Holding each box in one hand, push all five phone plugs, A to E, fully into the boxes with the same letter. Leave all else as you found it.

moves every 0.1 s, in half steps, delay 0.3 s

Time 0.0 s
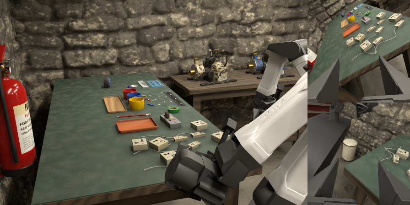C518 R598604507443516419418495557075 L527589431486523596591541503075

hold
R488498503509496505500 L502500506501506508500
R471494507521488515500 L507502517501516523500
R449492514536480525500 L510502526502526538500
R436492517547474531500 L514500535504534548500
R426496519552472533500 L514496540507538555500
R417498518555472536500 L513494544509540561500
R410500518558472537500 L515494548509538561500
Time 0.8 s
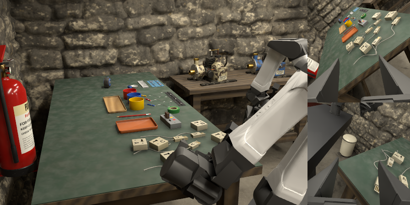C518 R591604509448523417415478547075 L529590434494521597584555493075

R407500520560472538500 L518492551510540563500
R403504521560472538500 L519496555509540565500
R403510517560472537500 L516500556509538565500
R401520516562472536500 L516506558509540565500
R400524514562472536500 L515508561509540565500
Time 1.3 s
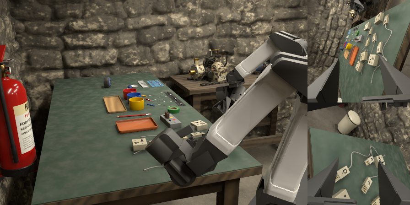C518 R571605514457547423421439507075 L533590445517517597542588477075

R400526514561474534500 L516508562508542564500
R400524514563474535500 L516508562507542562500
R397524513566474536500 L514510561505544562500
R393524512566474536500 L510510558506544564500
R395524511563474533500 L506510554505546562500
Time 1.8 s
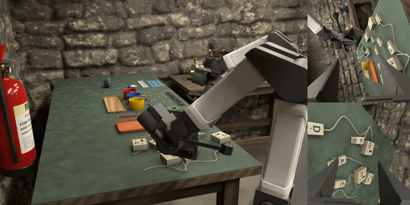C518 R548608518455568443446428456075 L537591459538524589482597481075

R397524513562476531500 L505512550505548561500
R399522510562476531500 L504512548505552561500
R397518506559478530500 L502512544504552559500
R396516504557478529500 L501510540503552557500
R403516506552480529500 L499508535502550553500
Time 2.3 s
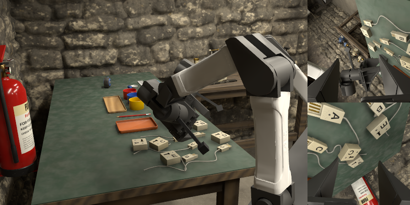C518 R523612521443577472478452415075 L539592472552543574432574504075

R414518506546482525500 L497508531502548549500
R424520504539484521500 L496510527504544542500
R445516502527488515500 L497510519501532530500
hold
L500504504
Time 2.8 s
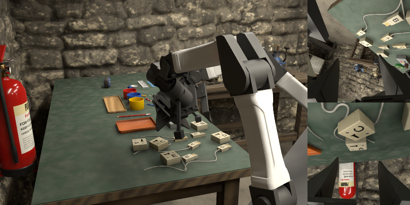C518 R502615523429570494500491400075 L539594481554565554416537540075

hold
R491506499
R478540500503498501500
R462590498504496499500
R462616498502496495500
R480598497502498493500
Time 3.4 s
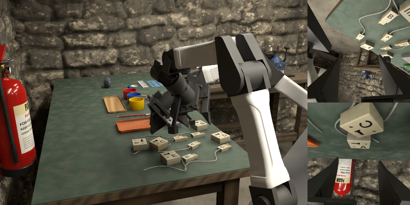C518 R497617523426568497504499400075 L539594483553570549417529548075

R491554499
R493516498
hold
hold
R493490498
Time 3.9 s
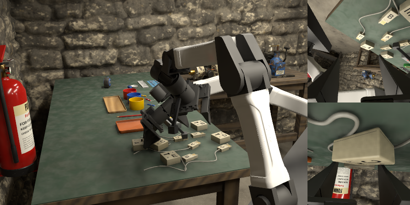C518 R493637523430572496505499400075 L539594483553570549417529548075

R495486498501498504500
R499498496
R500500496
hold
hold
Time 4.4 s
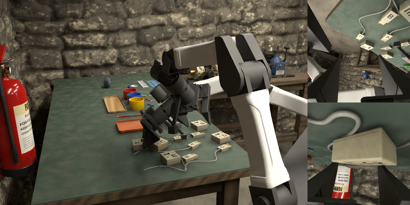C518 R492637523430571496505500400075 L539594483553570549417529548075

hold
R504498499501498497500
R494474502501498504500
R489468500502498506500
R488468498
R486464503502500510500
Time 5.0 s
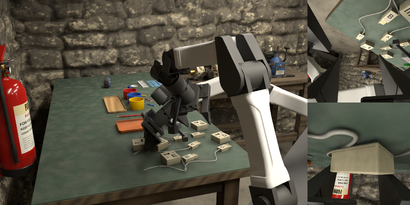C518 R491634524427568496505500400075 L539594483553570549417529548075

hold
hold
hold
R509524496500500494500
R516538496498500490500
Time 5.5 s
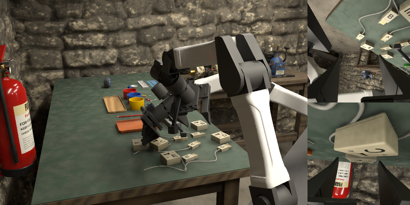C518 R489630524425566497505501400075 L539594483553570549417529548075

R516540498498500490500
R517538493498498490500
R515540494
R515540494
hold
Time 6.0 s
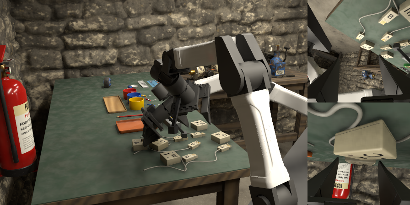C518 R489629524424565497505502400075 L539594483553570549417529548075

hold
R507520495500500494460
R507520495500500494460
R504516499499500496460
R499506498500500500460
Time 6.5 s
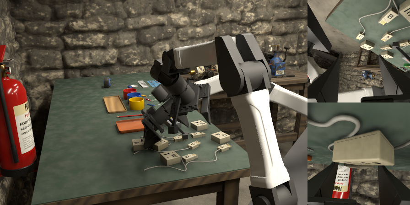C518 R490631524426567497506501400075 L539594483553570549417529548075

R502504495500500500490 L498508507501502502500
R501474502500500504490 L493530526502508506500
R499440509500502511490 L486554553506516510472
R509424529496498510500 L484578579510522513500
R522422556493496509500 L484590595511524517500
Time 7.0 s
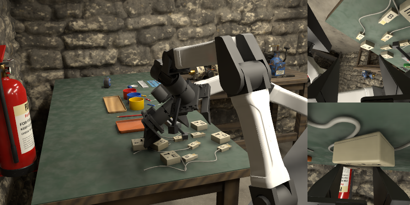C518 R490631524425566497505502400055 L539594483553570549417529548075

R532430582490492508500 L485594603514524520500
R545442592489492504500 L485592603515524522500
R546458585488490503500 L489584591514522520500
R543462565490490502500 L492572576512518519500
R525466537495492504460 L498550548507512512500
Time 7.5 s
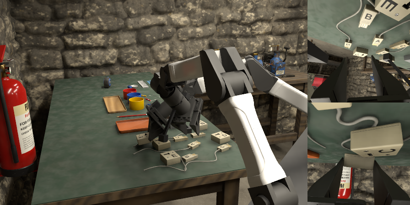C518 R492621530422562493507499400056 L536609498553571546423518561047

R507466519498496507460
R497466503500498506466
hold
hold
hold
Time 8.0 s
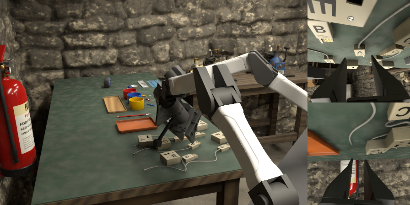C518 R502619546423562483513490401011 L534624515550573546431502572047

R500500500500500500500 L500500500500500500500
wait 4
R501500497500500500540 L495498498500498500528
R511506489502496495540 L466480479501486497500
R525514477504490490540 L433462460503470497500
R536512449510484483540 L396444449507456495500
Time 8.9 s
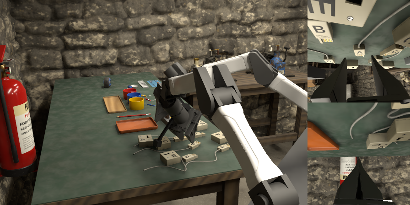C518 R502618546423562483513490401000 L534624515550573546431502572047

R541504424513482480528 L382436456509450496500
R537494408518480480500 L392442472507452497500
R531490410517482483500 L414454483506458498500
R520486443513488490500 L444470490504472499500
R510484477 L474480495
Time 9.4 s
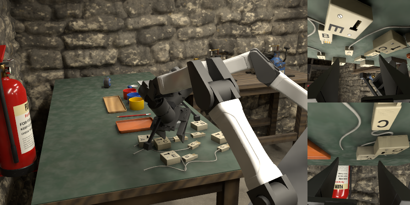C518 R507623538432570480521493402075 L516617507539571559415503552075

hold
hold
R492526497505500496500
R481558497510498494500
R480574499512500493500
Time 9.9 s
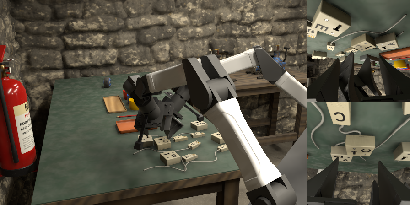C518 R511623526439577480529499404075 L505613504528569566406505535075

R495572498509500490500
R500552496
R499530496
hold
hold
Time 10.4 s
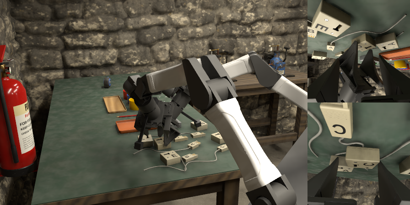C518 R508632526442580485529503404075 L505613504528569566406505535075

R499512496502498499460
R499512498502498499460
R499514498499500498460
R499514498499500498460
R499512496501500497490
R499512496501498497490
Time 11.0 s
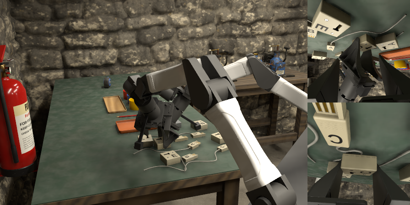C518 R508634525443581485529504404054 L505613504528569566406505535075

R500490500500500500490 L494488496
R500448500499500503500 L490488485504498500500
R499408498500500504500 L483492479506498500500
R496374500501502508500 L477496475508496499500
R499364496500510511500 L472498479508496499500
R510370494501526508500 L473502485508496499500
